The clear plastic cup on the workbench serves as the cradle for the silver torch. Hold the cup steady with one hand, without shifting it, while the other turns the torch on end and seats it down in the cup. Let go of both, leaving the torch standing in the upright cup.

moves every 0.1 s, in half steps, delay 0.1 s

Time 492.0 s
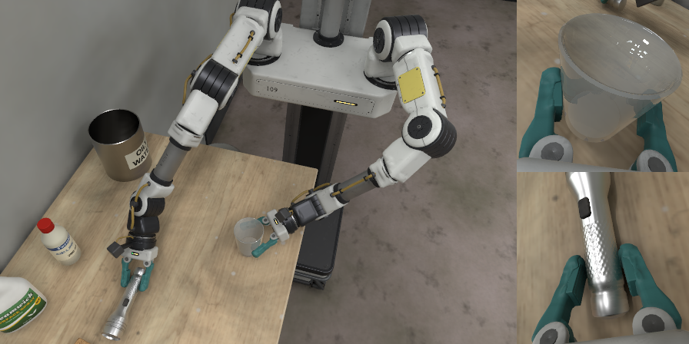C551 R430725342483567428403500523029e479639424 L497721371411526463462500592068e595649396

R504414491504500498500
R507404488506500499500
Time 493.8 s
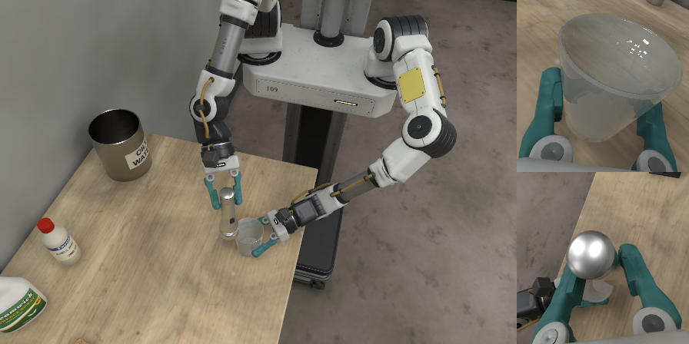C551 R490671366519571432404500473029e505578449 L497721371411525463462500592068e595649396

R550510530
R528508516500496500500
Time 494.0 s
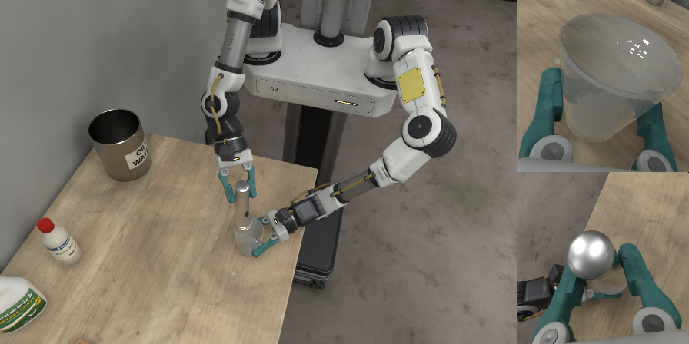C551 R495672369522570433405500469029e506576451 L497721371411526463462500592068e595649396

hold
hold
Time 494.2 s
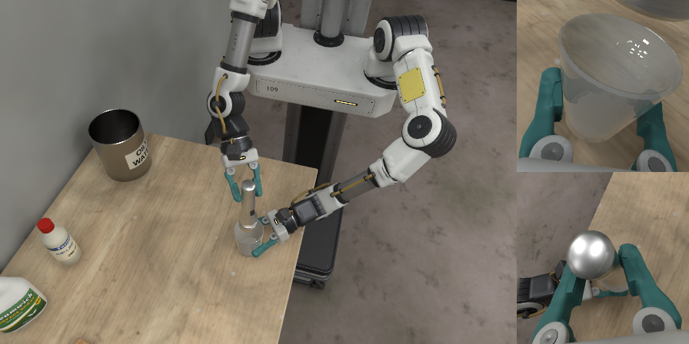C551 R499673371523571433405500468029e507576452 L497721371411526463462500592068e595649396

R500498503
hold
R500508503498500499500
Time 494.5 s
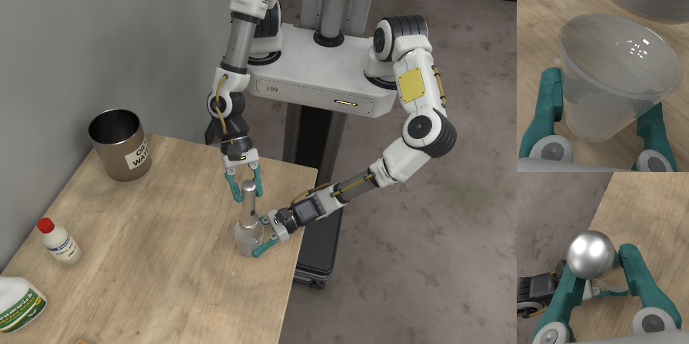C551 R499673371523571433405500467029e507576452 L497721371411526463462500592068e595649396

R502524501498502496500
R502548501
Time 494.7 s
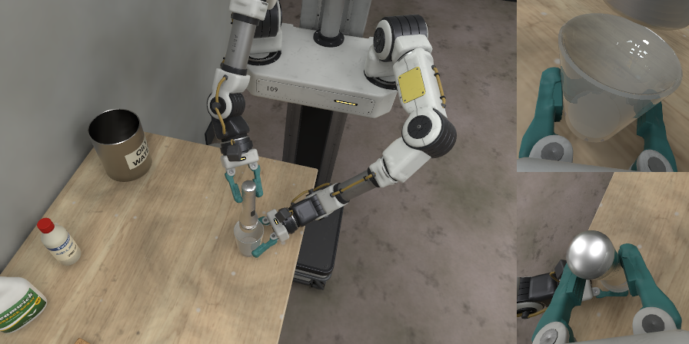C551 R499674371524570433405501467029e507576451 L497721371411526463462500592068e595649396

R503566502
R502572504
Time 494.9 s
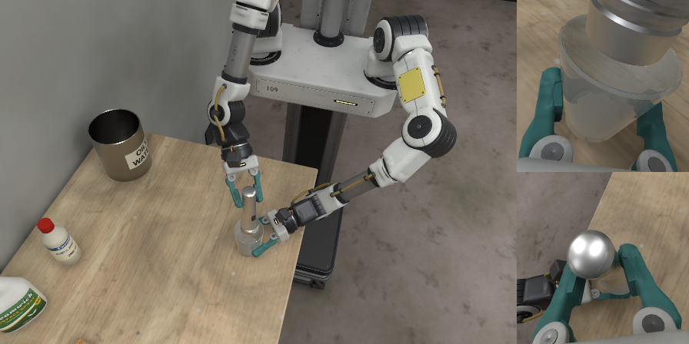C551 R499680370524570432405502468029e507579448 L497721371411526463462500592068e595649396

R501564506
R499550504
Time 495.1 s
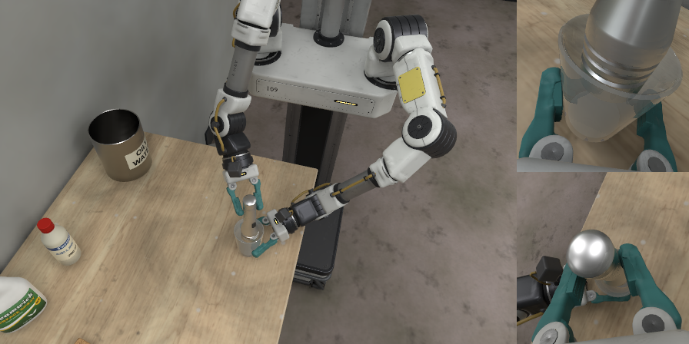C551 R499688370524570432405502468029e508583442 L497721371411526463462500592068e595649396

R500538503498500499500
R500528503
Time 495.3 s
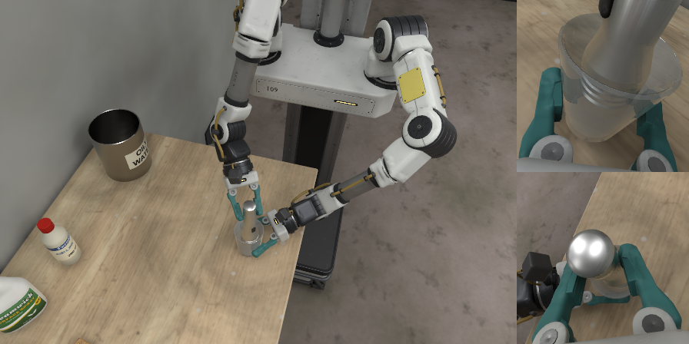C551 R499693370524569432405502468029e509587438 L497721371411526463462500592068e595649396

R499522504
R500516503
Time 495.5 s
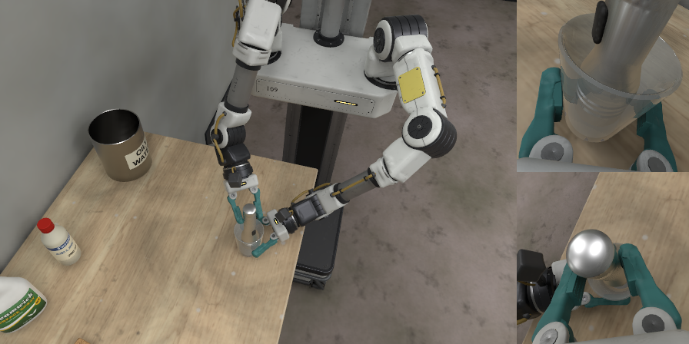C551 R499696371525569432405502468029e509590436 L497721371411526463462500592068e595649396

R500512503
R500506503
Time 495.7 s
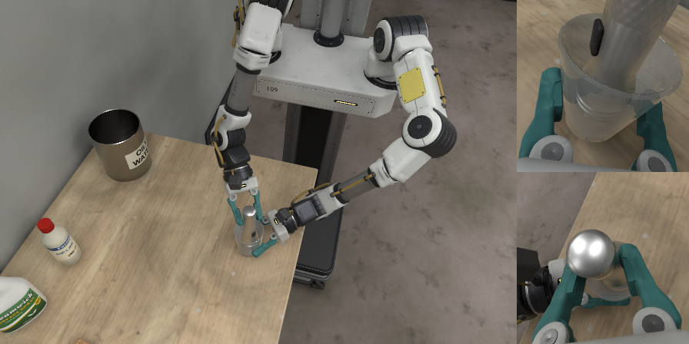C551 R499697370524569432405502468029e509591434 L497721371411526463462500592068e595649396

R500502503
hold
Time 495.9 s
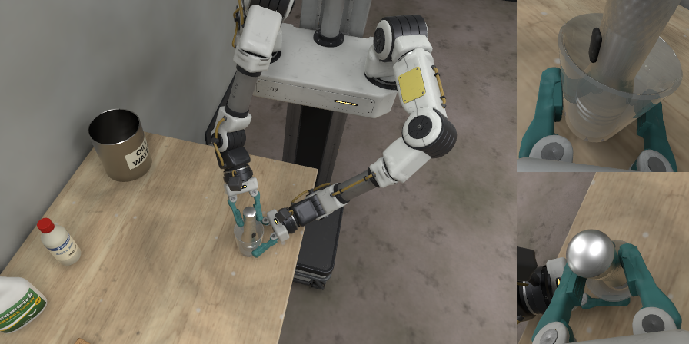C551 R499698371524569432405502468029e509592434 L497721371411526463462500592068e595649396

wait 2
R500498503
R500502503
R500504503
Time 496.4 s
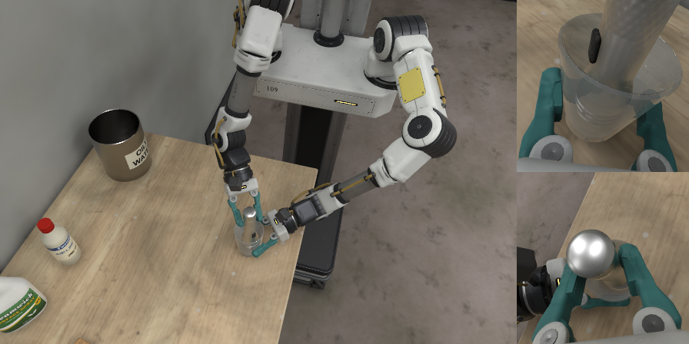C551 R499698371524569432405502468029e509592434 L497721371411526463462500592068e595649396

R499504502
R499504502
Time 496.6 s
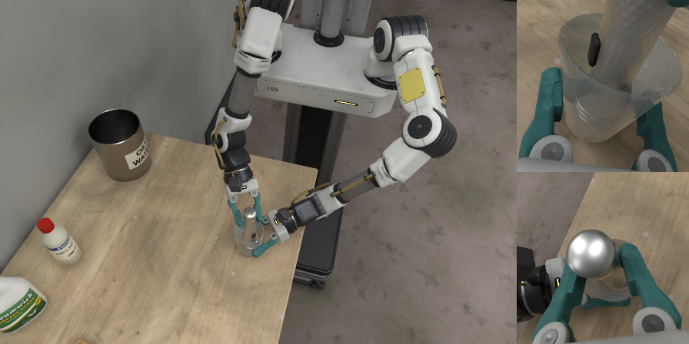C551 R499699371524569432405502468029e509593433 L497721371411526463462500592068e595649396

R500506503
R500498503 L500498503
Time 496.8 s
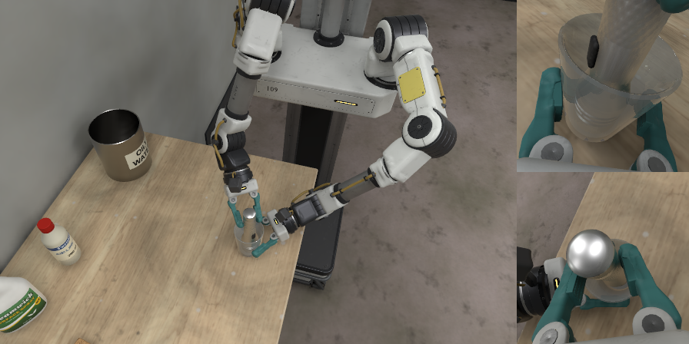C551 R499699371524569432405502468029e509593433 L497721371411526463462500592068e595649396

hold
hold
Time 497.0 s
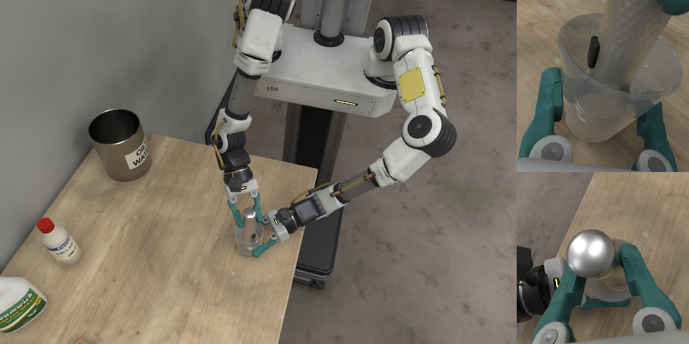C551 R499699371524569431405502468029e509593433 L497721371411526463462500592068e595649396

hold
hold
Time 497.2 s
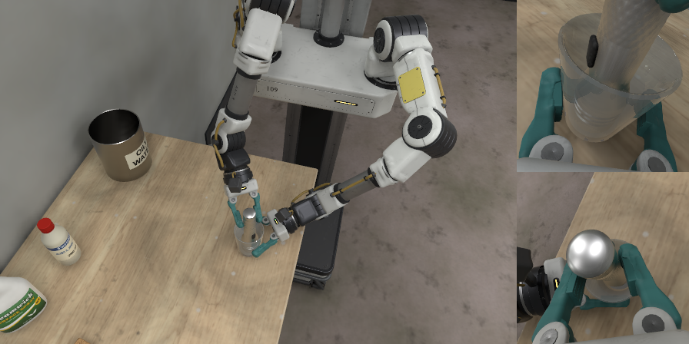C551 R499699371524569432405502468029e509593433 L497721371411526463462500592068e595649396

hold
R500498503500500500514
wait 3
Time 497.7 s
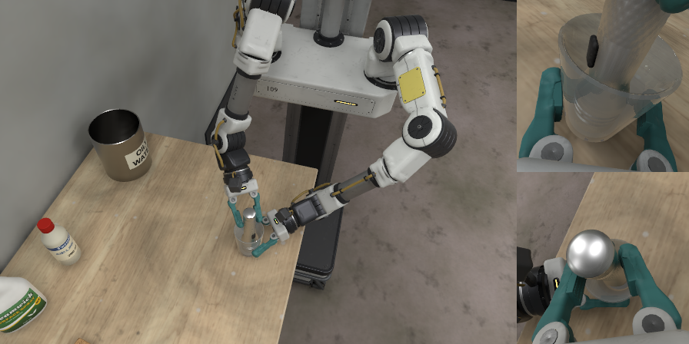C551 R499699371524569432405502468029e509593433 L497721371411526463462500592068e595649396

hold
hold
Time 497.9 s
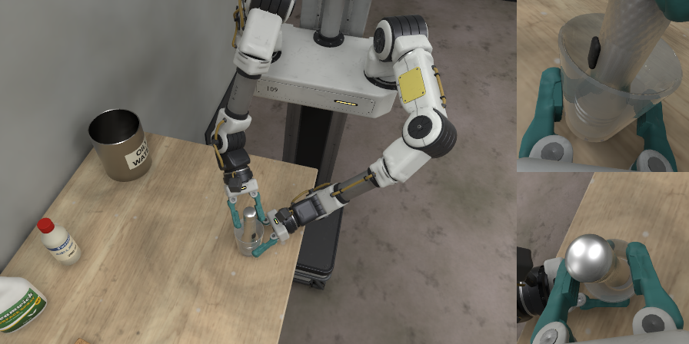C551 R499699371524569432405502468043e509593433 L497721371411526463462500592068e595649396

L500498500500500500510
R500496503
R500492507
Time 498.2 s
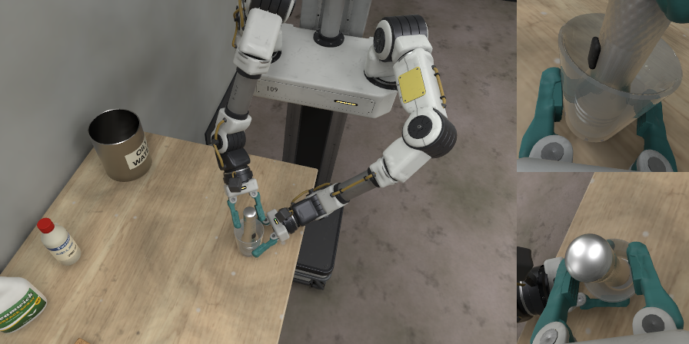C551 R499699371524569432405502468043e509593433 L497721371411526463462500592068e595649396

R496482515 L500498503
R492470524
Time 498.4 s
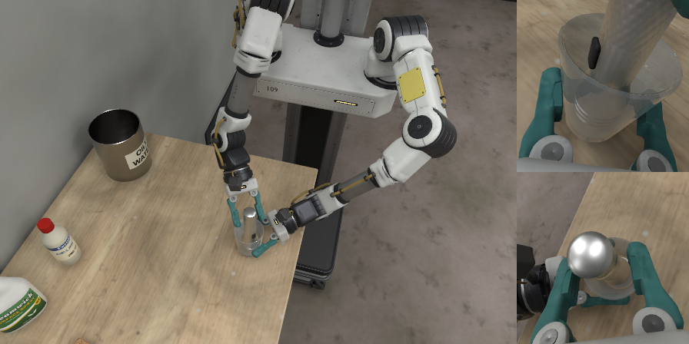C551 R499698371524569432405502468043e509593433 L497721371411526463462500592069e595649396

R488454536
R485444546500500500529 L502498504
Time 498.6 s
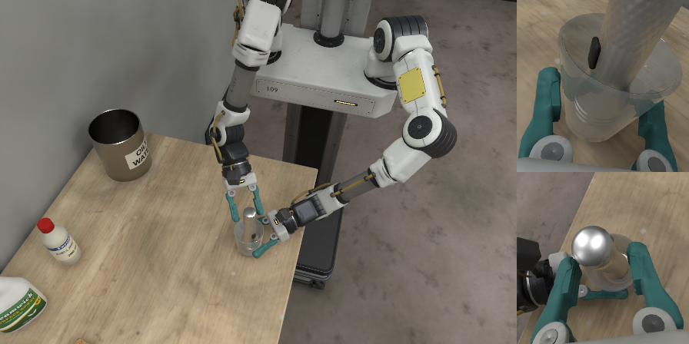C551 R498695374524569432405502468043e509590435 L497721371411526463462500592072e595649396

R483440552 L512494507
R483440550 L528490513
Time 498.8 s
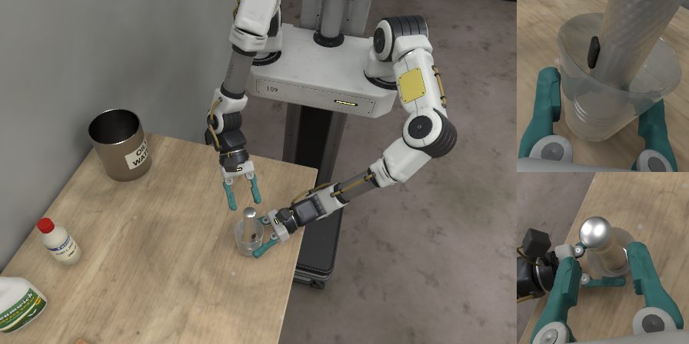C551 R496689379524569432405502469043e508585440 L497721371411526463462500593072e595649396

R486444545 L546482519
R487450540 L558472526
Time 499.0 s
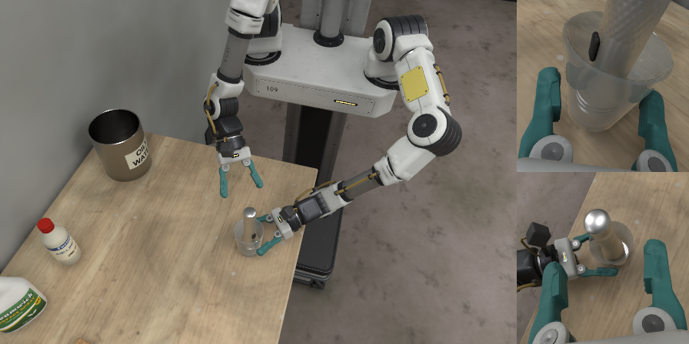C551 R494683384524569432405502469072e506580447 L500720372411526463462500592072e597648396

R490462533 L564460528
R492472524 L562452527
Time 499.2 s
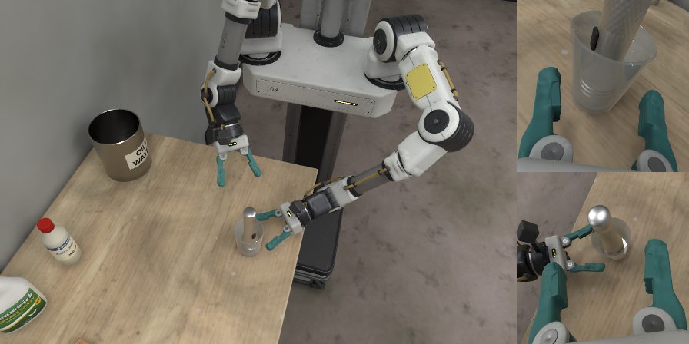C551 R493679387524569432405502468072e505576453 L507717375411526463462500592072e602645396

R495480516 L552448521
R496486509 L536452515
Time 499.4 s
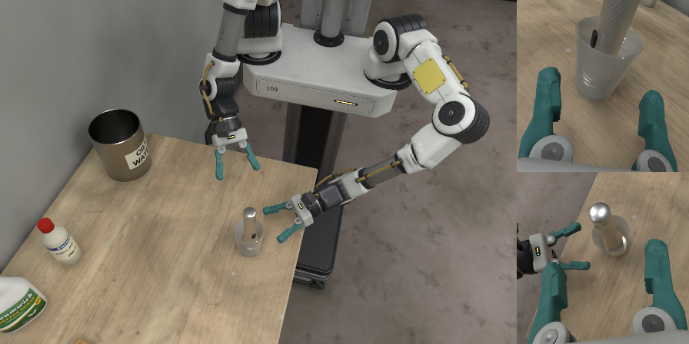C551 R493676389524569432405502468072e504573457 L513712378411526463462500592072e608639397

L518470509
hold
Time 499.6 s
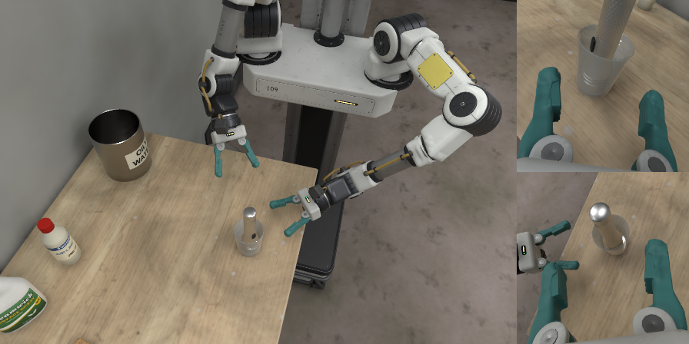C551 R492675390524569432405502468072e504572459 L516708379411526463462500592072e612634398

hold
hold
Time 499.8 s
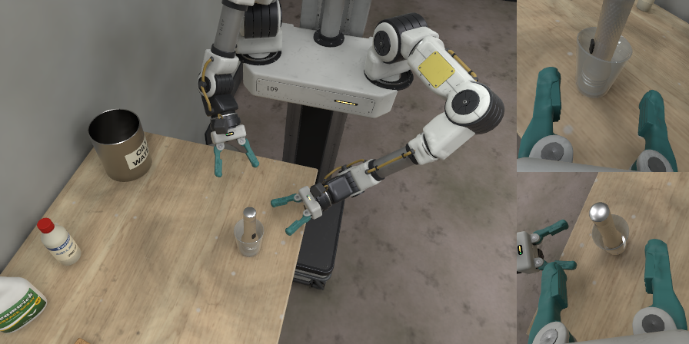C551 R492675390524569432405502468072e504572459 L517708379411526463462500592072e612633398

hold
hold
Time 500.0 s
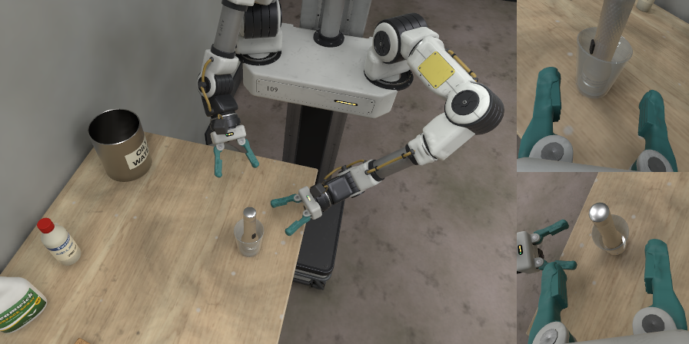C551 R492675390524569432405502468072e504572459 L516708379411526463462500592072e612633398

L500498503
hold
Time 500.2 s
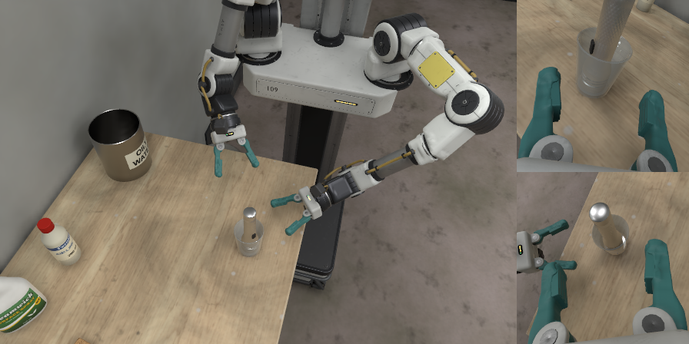C551 R492675390524569432405502468072e504572459 L517708379411526463462500592072e612633398

hold
hold
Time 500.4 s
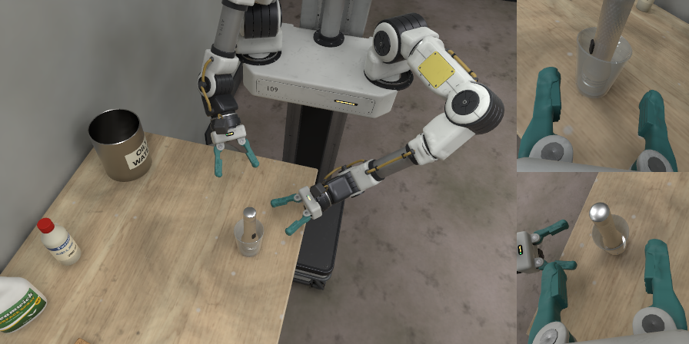C551 R492675390524569432405502468072e504572459 L517708379411526463462500592072e612633398

hold
hold
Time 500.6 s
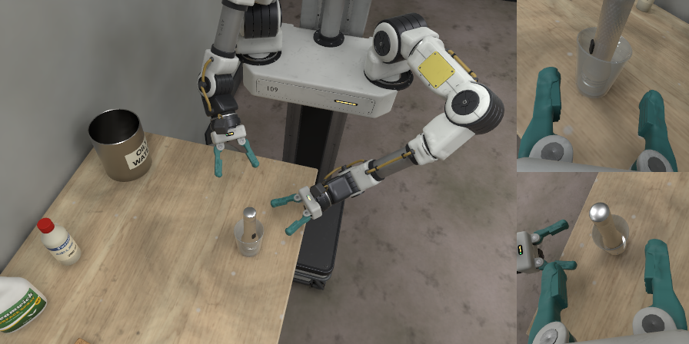C551 R492675390524569432405502468072e504572459 L517708379411526463462500592072e612633398

done
